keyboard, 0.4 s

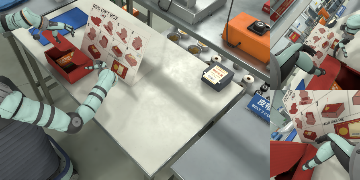R -238 988 963, -86 27 43, 51 35 79, 81, tips 12 -10 103, 17 88 105, 3 89 105. L -343 818 977, 22 97 10, -89 24 -39, 59, tips 12 -3 104, 17 -74 105, 3 -74 105. Base. Camera 1870, -1 78 62, 100 1 0

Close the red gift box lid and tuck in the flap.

R> a34 f9 w20 L> a1 f11
